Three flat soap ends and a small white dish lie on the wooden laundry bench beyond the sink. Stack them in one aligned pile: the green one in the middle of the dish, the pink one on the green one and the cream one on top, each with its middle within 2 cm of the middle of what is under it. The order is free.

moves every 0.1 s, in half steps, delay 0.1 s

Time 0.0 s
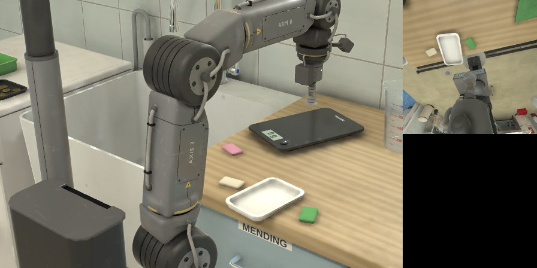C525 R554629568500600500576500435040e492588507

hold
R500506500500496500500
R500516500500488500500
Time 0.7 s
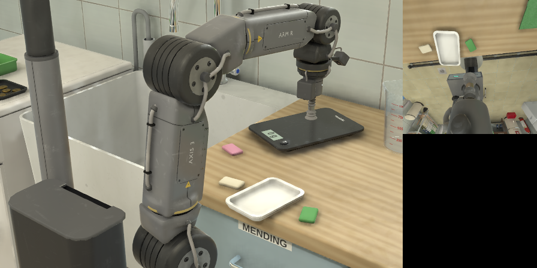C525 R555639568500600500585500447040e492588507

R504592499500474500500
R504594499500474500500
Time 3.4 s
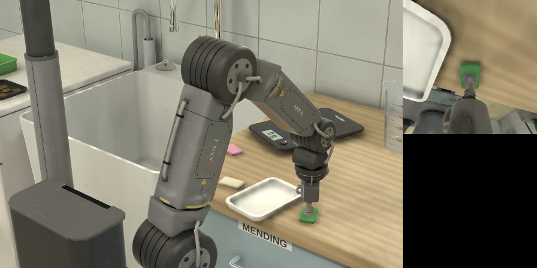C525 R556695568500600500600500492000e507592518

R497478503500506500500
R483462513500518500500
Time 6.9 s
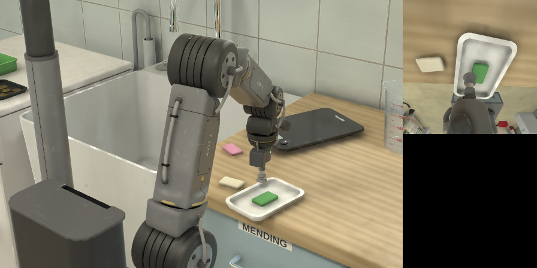C525 R531684593500600500593500463040e501592523

R478488592500462500500
R477492594502462501500
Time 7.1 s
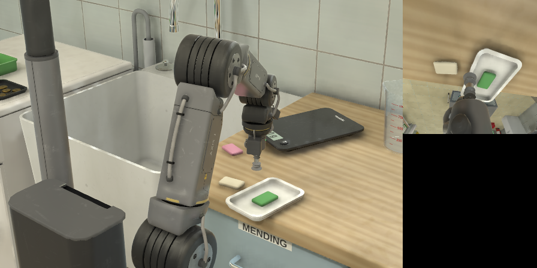C525 R529682603500600499597500477040e503594529

R479496595503462499500
R480498593501462498500
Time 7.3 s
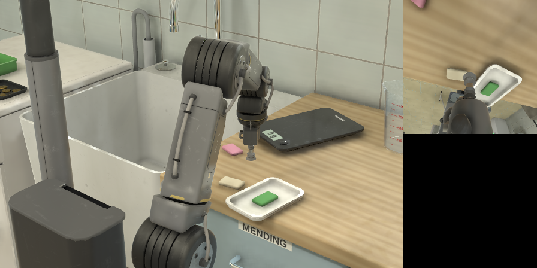C525 R527681613499600500600500491040e506598535

R478500592500462500500
R478500592500462500500
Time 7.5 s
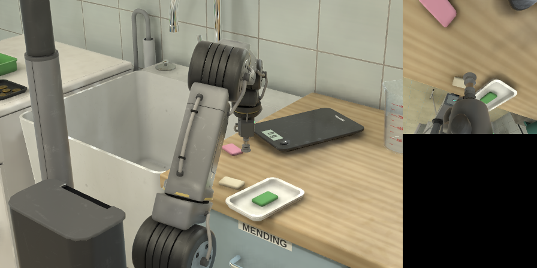C525 R524681623500600500600500506040e508602543

R479502590502462501500
R481504583502462501500
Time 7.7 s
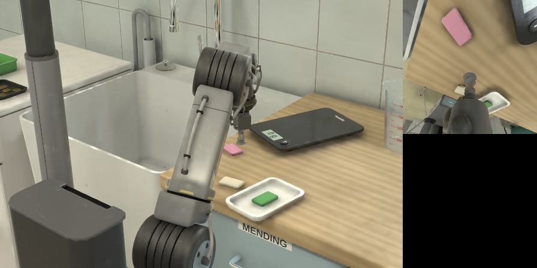C525 R522681634500600499598500521040e509608551

R485504571500464500500
R489502549501468498500
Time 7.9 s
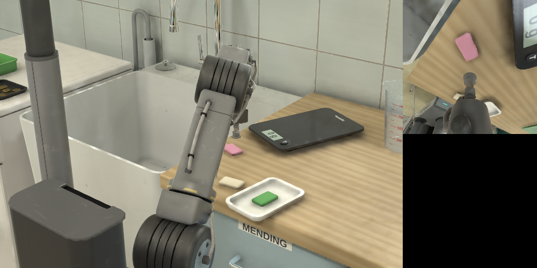C525 R519681643500600499594501535040e510615558

R492502529503476499500
R495500513502488501500
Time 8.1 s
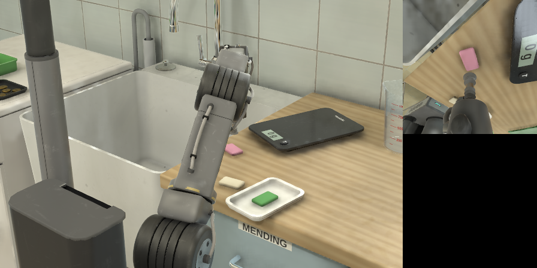C525 R518682649500600499589500547040e509621563

hold
R502500501
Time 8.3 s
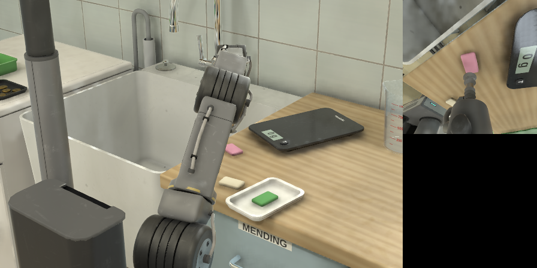C525 R517682651500600500586500551040e509622564

hold
hold
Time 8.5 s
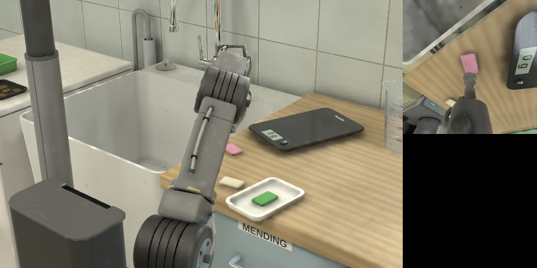C525 R518682651500600500586500551040e509622564

hold
R500512500
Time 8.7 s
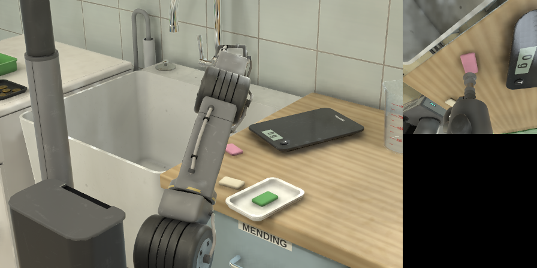C525 R518682651500600500586500551040e509622564

R501526498
R501536498
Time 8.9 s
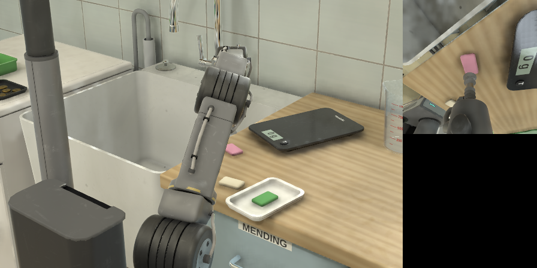C525 R518684651500600500586500551040e509622564

R500540500
R500538500
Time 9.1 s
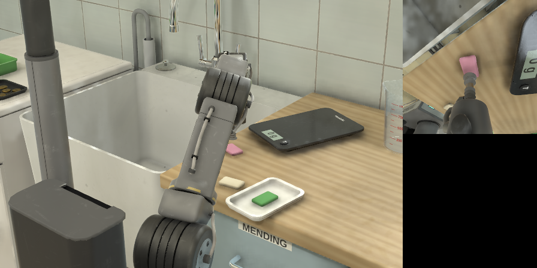C525 R518688650500600500586500551040e510623565

R500530500
R500520500
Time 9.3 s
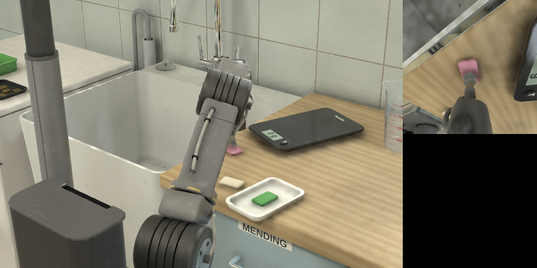C525 R518692650500600500586500551040e510624565

R500514500500498500460
R500510500
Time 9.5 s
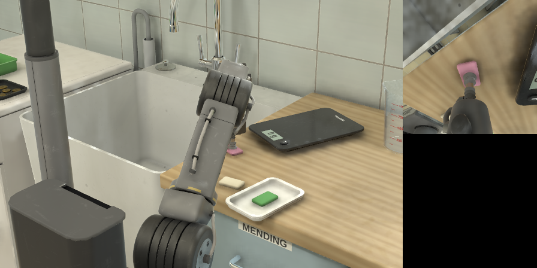C525 R518694651500600500586500551040e510625566

R500506500500500500500
R500504500
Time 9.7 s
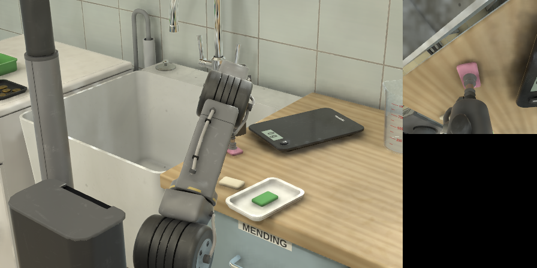C525 R518694651500600500586500552040e511625566

hold
hold
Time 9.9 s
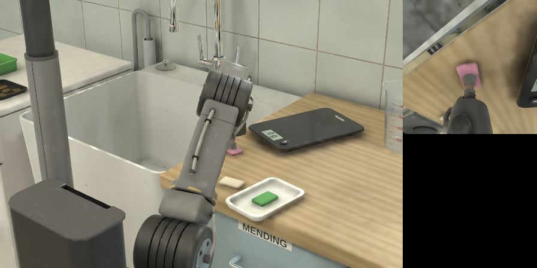C525 R518695651500600500586500552000e511625566

R501492498500502500500
R500480494500508500500
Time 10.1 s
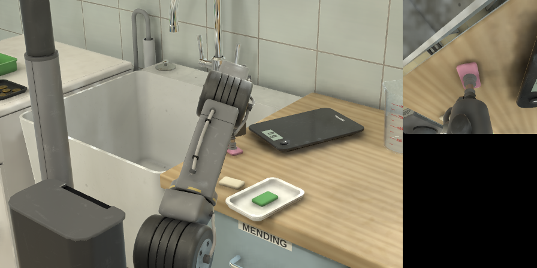C525 R518695650500600500586500551000e511625566

R505462479500520500500
R510454459500532500500
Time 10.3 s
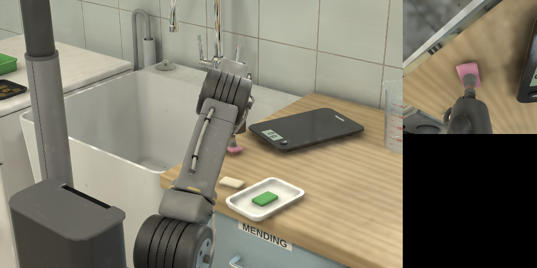C525 R518692649500600500588500547000e510624565

R514458435500538500500
R518468419500538500500
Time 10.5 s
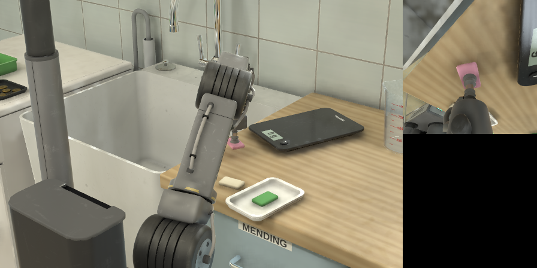C525 R519686644500600500594500535000e510618561

R521480410499538502500
R522488408497538501500
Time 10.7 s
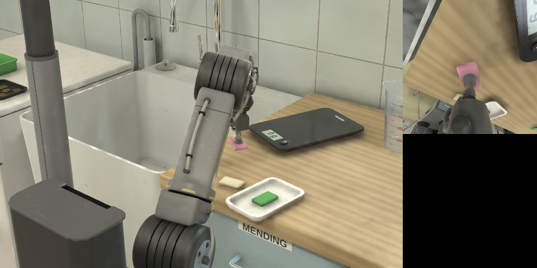C525 R522683634500600501598500521000e510611553

R520492407498538499500
R520494407500538500500
